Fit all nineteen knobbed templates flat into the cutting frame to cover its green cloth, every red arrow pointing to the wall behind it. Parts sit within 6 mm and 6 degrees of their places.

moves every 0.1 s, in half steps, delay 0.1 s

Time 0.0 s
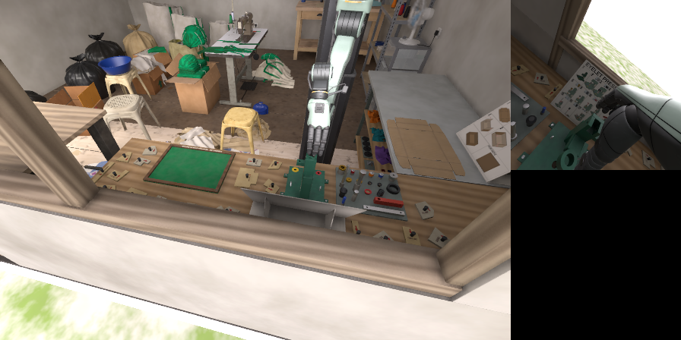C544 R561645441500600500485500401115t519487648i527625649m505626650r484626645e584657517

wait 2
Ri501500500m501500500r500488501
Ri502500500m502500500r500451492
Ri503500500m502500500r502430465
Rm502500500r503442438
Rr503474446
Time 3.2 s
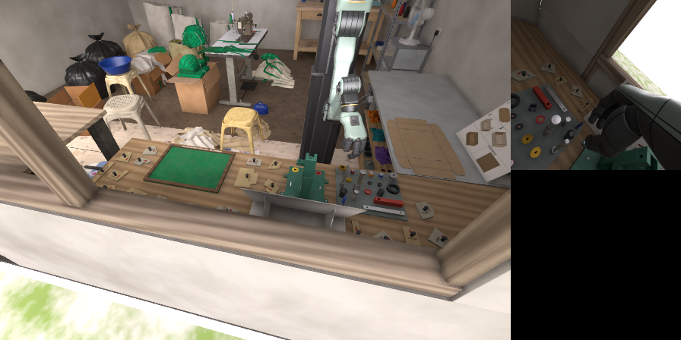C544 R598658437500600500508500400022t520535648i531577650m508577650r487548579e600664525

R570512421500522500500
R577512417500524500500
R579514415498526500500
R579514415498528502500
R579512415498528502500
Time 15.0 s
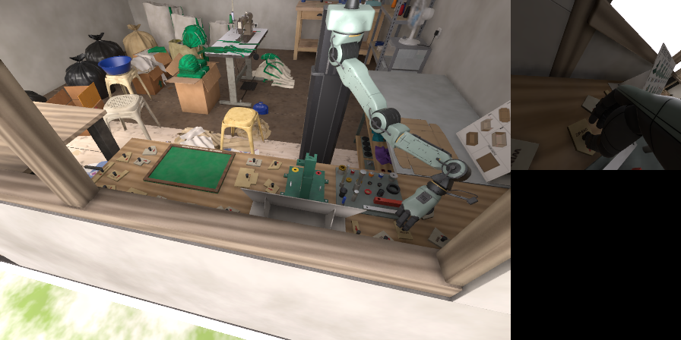C544 R650705380500600500410500455020t520537648i531576650m508577649r487548579e642646477

R500536500t500504499i500498499m500498499r500500498
R500524500t500499500i500499500m501500500r500500499
Rt500499500i500501500m500499500r500500501
Rm500500501
Ri500501500r500500501
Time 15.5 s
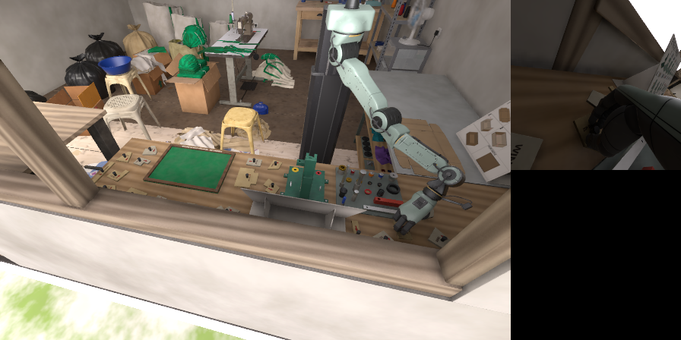C544 R650712380500600500410500455020t520537648i531576650m508576650r487548580e643644476

Ri500498500m500499500
Rt500503500i500495500m500495500
Rm500495500
Rt500503500i500495500m500495500
Rt500503501i500495500m500495500
Ri500495500m500495500
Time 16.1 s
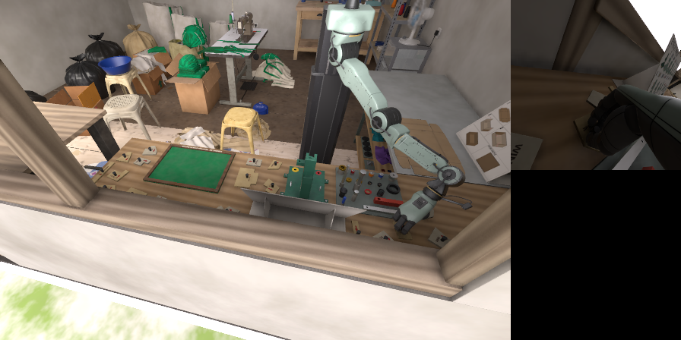C544 R650712380500600500410500455011t520540648i531570650m508570650r487548580e643644477

Rt500499500i500495500m500499500
R500502500i500495500
Rt500506499i500499500m500497499r500500499
Rt500510498i499499499m500495498r500500497
Rt500507499i500501499m500496499r500500496
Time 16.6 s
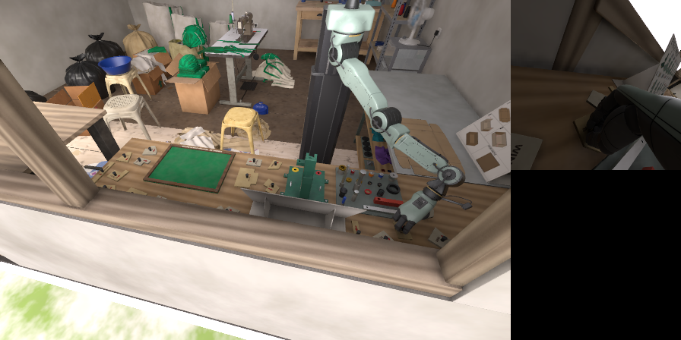C544 R650712380500600500410500455007t520540649i531564650m508569650r487548579e643644476

Ri500499499r500500496
Rr500500496
Rt500506498
Rr500501498
R500498500t500507498m500495498r500501498
R500480500t500508498r500501498
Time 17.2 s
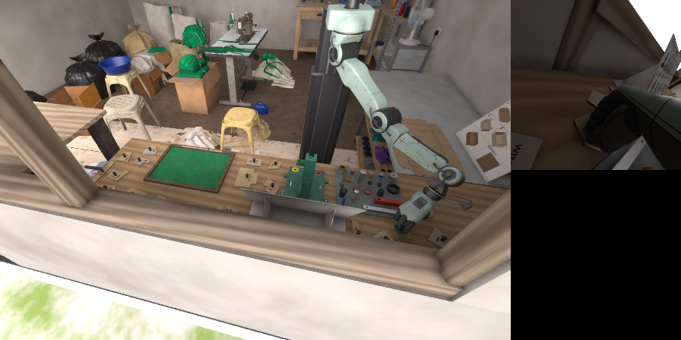C544 R650712380500600500410500455006t520541649i531564649m508568651r487549573e643644476

R500460500t499505499
R502442502500498500500
R505434505500494500500
R513440508500484500500t500507498m499495498
R522448514500474500500
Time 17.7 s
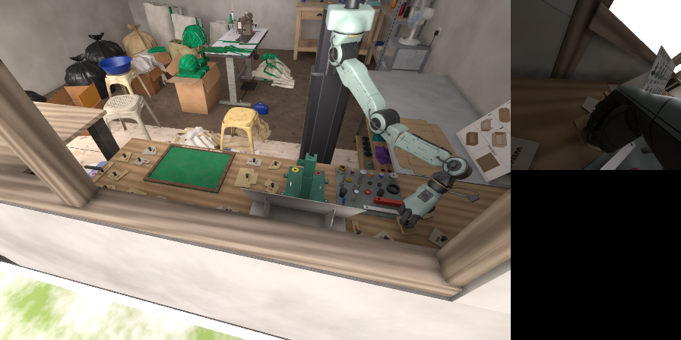C544 R651701381500600500411500454006t520541649i531564649m509568651r487550571e642648478

R527450519500468500500t500508498r500501499
R534448525502458500500
R542446528502450500500m500494497r500501498
R545440531500446500500
R550434536500440500500
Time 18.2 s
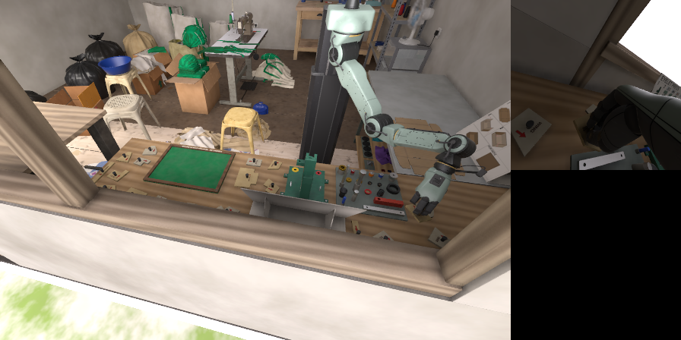C544 R659686386500600500433500426005t520542649i531564649m508569651r487551570e642658485

R554428539500434500500
R556426537500432500500
R556426537502432498500
R556426539502432498500
R552428536502434498500
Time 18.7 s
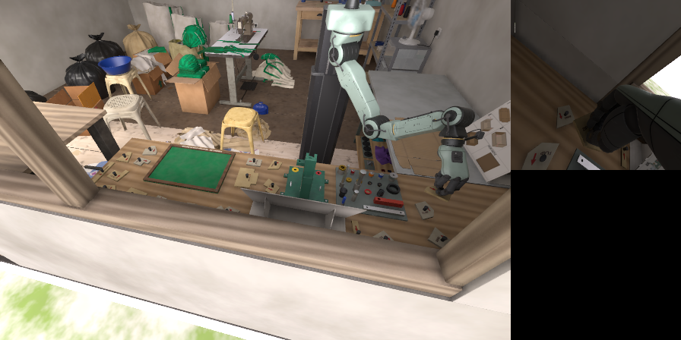C544 R674666397500600500489499401005t520542649i531564649m509568650r487551569e643662488

R549434532502440498500
R542444528502448498500
R532456522500460498500
R520470514500474498500
R509486504502488498500
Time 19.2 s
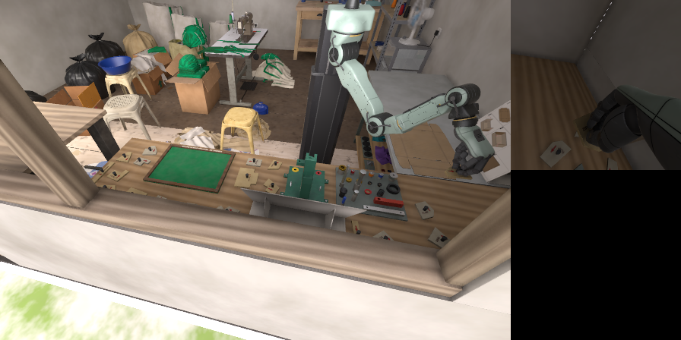C544 R686650405499600499541499409005t520542649i531564649m509568650r487551569e644656484

R502496500t499506498m499495498
Rt499505499i499500500r500500501
Rr500499502
R500500500 B500500499
B500500496
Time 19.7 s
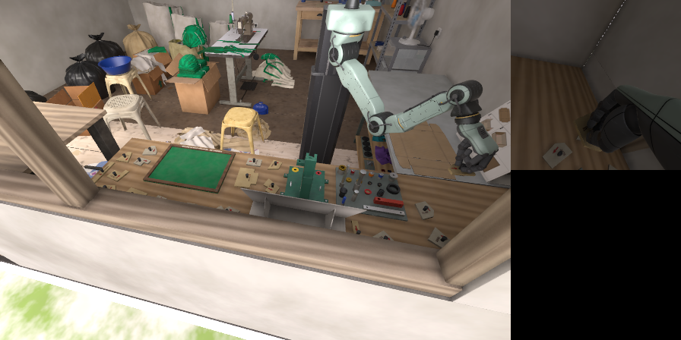C544 R687648406500600500546500411005t520542649i530565650m508568650r487551570e644654483

B500500490
B500500484
B500500479
R498500500 B500500474
B500500469
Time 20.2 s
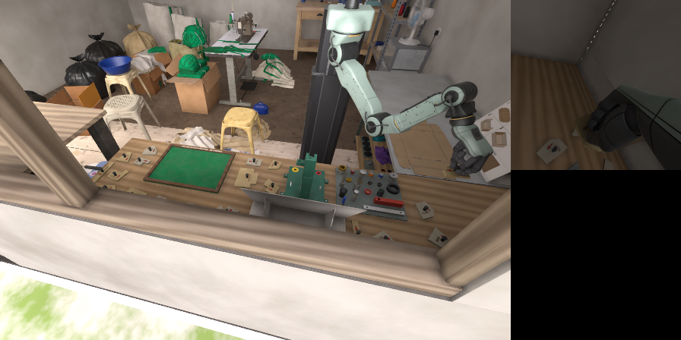C544 R679648403500600500542500409005t520542649i530565650m508568650r487550571e640654482

R498500500 B500500465
B500500461
R498498500 B500500456
B500500451
B500500448
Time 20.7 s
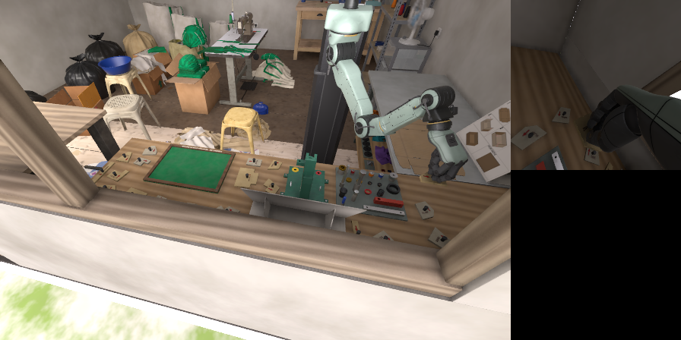C544 R653648395500600500528500404005t520542649i530565650m508568650r487550571e625654478

B500500445
B500500442
R498500502 B500500439
B500500436
Rt498505498i500499500r500500501 B500500435
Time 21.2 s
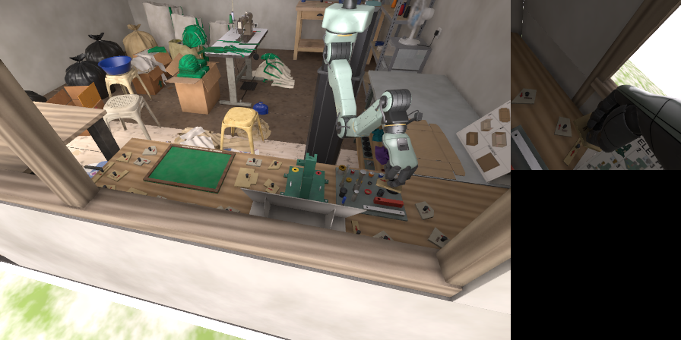C544 R611648390500600500507500400005t520542649i530565650m508568650r487550571e602654478

B500500433
B500500432
B500500431
B500500431
B500500432
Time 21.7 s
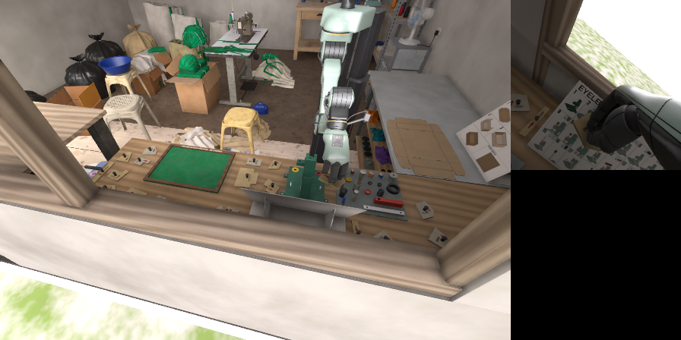C544 R561648396500600500481500402006t519542649i530565650m508568650r487550572e576654483

B500500432
B500500433
B500500434
B500500436
B500500438
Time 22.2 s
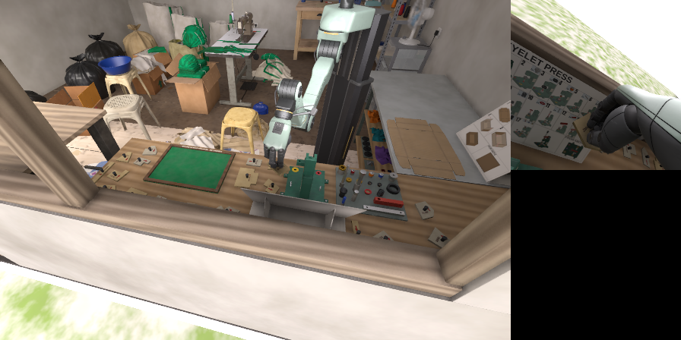C544 R515648415500600500456500410006t519542649i530565650m508568650r487550572e551654496

B500500441
B500500444
B500500447
B500500450
B500500454
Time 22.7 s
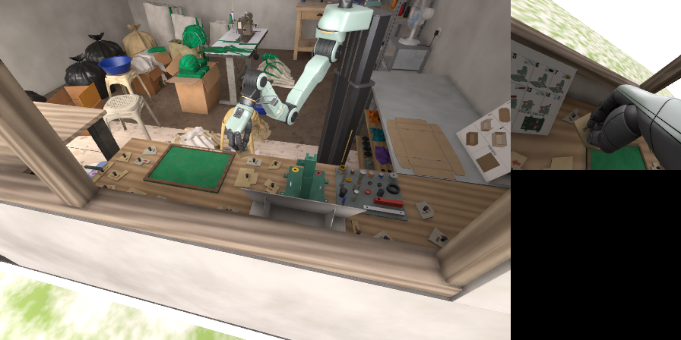C544 R480648441500600500437500422006t519542649i530565650m508568650r487550572e534654511

R500498498 B500500459
B500500463
R502500498 B500500468
B500500473
B500500478
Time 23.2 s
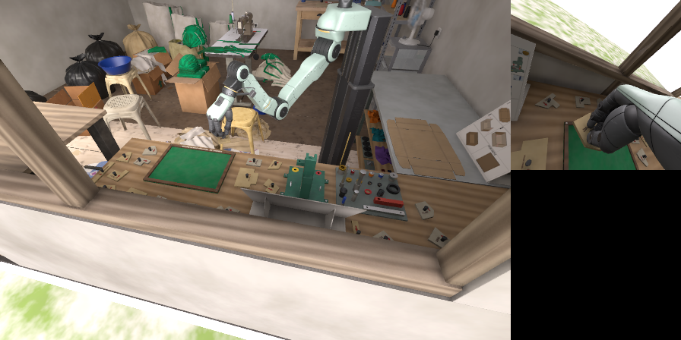C544 R460648463500600500426500433006t519542649i530565650m508568650r487550572e524654524

B500500483
R502500498 B500500488
Rt500505499 B500500494
B501500498
B507500500
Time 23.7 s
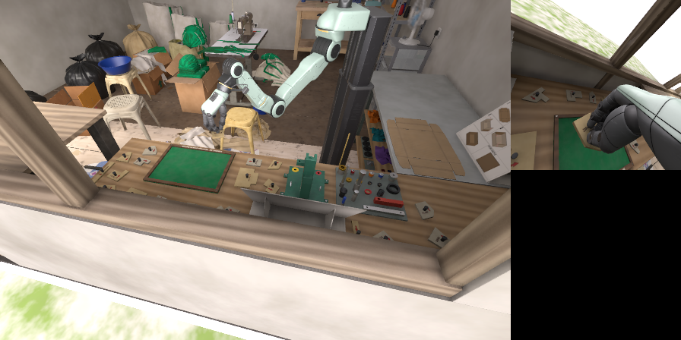C544 R454648472500600500422500437006t519542649i530565650m508568650r487550572e521654529

B514500501
B522500501
B530500500
R496500499 B537500500
B543500500
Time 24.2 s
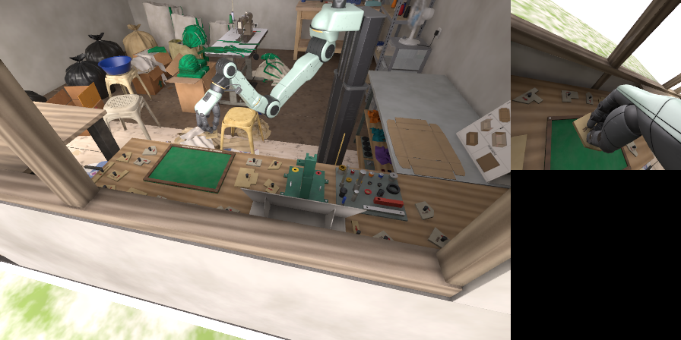C544 R445648471500600500422500438006t519542649i530565650m508568650r487550572e511654528

B548500500
B552500500
B556500500
B559500499
B561500499
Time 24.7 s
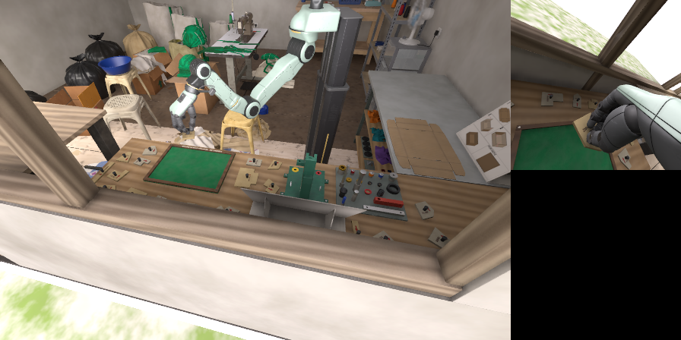C544 R417648470500600500422500438006t519542649i530565650m508568650r487550572e484654527

B562500500
B561500500
B559500499
B557500499
B554500500
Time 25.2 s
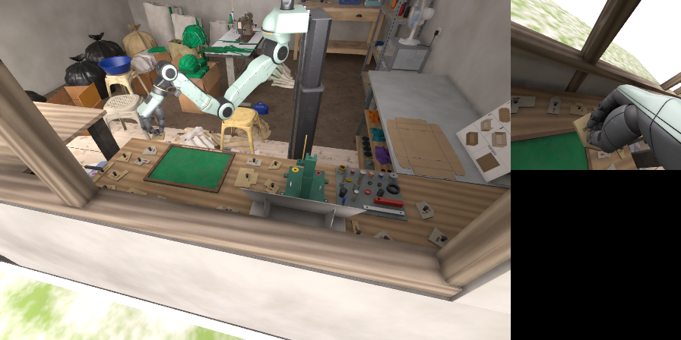C544 R383648468500600500422500438006t519542649i530565650m508568650r487550572e450654526

B549500500
B543500500
B537500500
B531500500
B524500500
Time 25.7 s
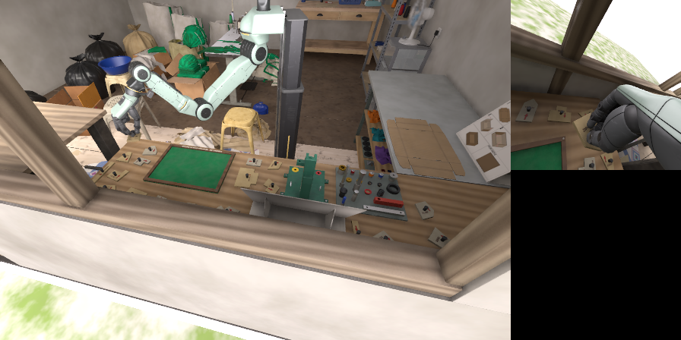C544 R357648467500600500422500438006t519542649i530565650m508568650r487550572e424654525

B516500500
B508500500
hold
hold
hold
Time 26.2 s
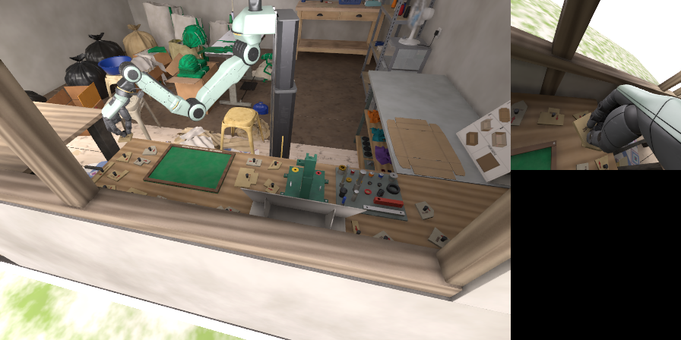C544 R349648467500600500422500438006t519542649i530565650m508568650r487550572e416654524

hold
R500504500t501506499
R506516501500504500500
R512534502500508500500
R518560501500510500500
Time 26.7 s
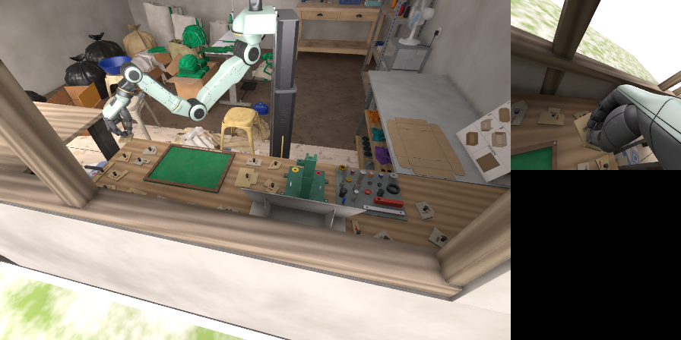C544 R350649467500600500421500439005t520542649i530565650m508568650r487550572e417655524

R522580502500514500500
R526596503500518500500
R530604502500518500500
R530604502500518500500
R528600503500518500500
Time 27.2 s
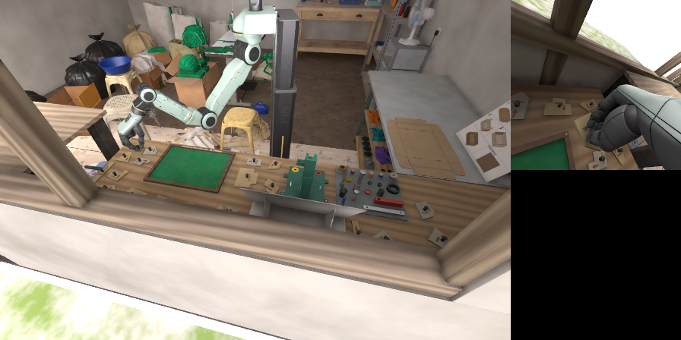C544 R356672468500600500413500450005t520542649i530565650m508568650r487550572e430671529

R526588503500516500500
R522572502500514500500
R516552501500510500500
R510534502502506500500
R504516501
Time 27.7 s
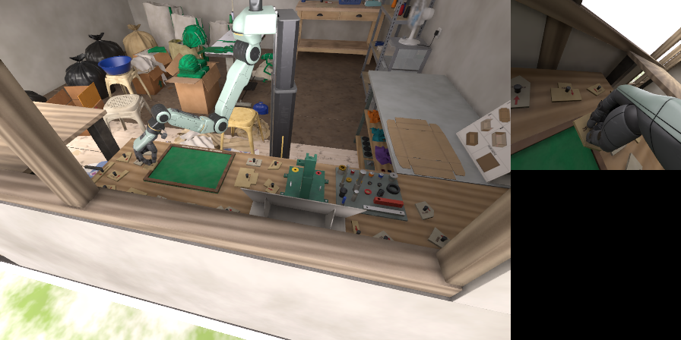C544 R363694468500600500407500463005t520542649i530565650m508568650r487550572e442682534

hold
hold
hold
R500496520500502500500t499505498
R500490543
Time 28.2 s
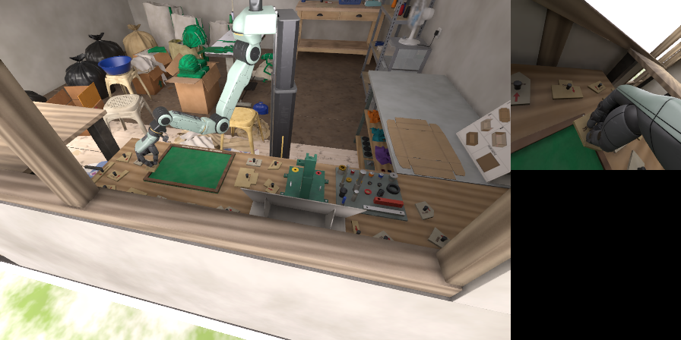C544 R363696469500600500407500464005t520542649i530565650m508568650r487550572e443683534

R500482567498504500500
R500476587498506500500
R501474602500508500500
R501472606502508500500t499506498
R500476598502508498500t499507498m500494497r500500499
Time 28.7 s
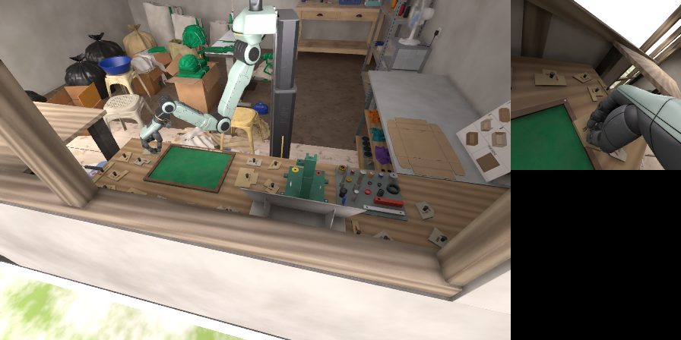C544 R363691491499600499405499470005t520542649i530565650m508568650r487550572e444688544

R499480583502508498500r500501498
R499484561502506498500t500507498
R499490540502504498500
R498494520i500498499
hold
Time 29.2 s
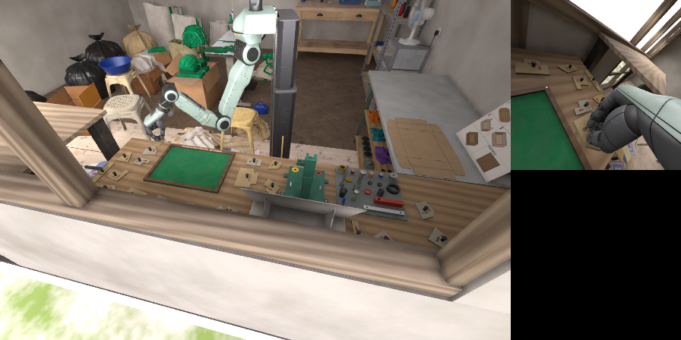C544 R363686509500600500403500475005t520542649i530565650m508568650r487551570e444690551

R500500500
Rt499505499i499500500m500496498
R501500496r500499501
R501504482500498500500
R501510462500496500500
